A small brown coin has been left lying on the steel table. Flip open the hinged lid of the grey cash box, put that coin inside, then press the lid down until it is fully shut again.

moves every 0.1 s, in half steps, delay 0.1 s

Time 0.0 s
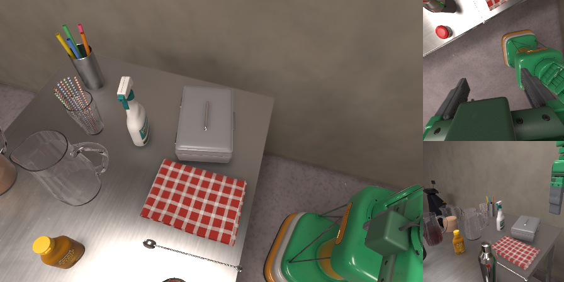C558 R548589259499600500551500586094e610522286

hold
R495502509500498500500
R486506520500496503460
R471512538499492504460
R456518560499486507460
R446522575500484510469
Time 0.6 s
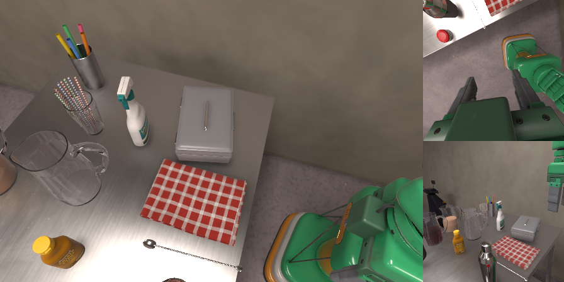C558 R544591265497600499547502588058e608522289

R441524581500484510500
R441526584500482510500
R440526583500482510500
R443528582501482511500e472520562
R444530581501482511500
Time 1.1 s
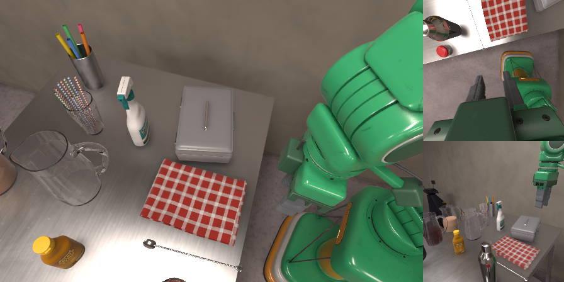C558 R528598287490599497532506594035e601526303

R445530579501482511500
R447530580500484510500
R448532579500484510500
R446534578501484511500
R448532576501484511500
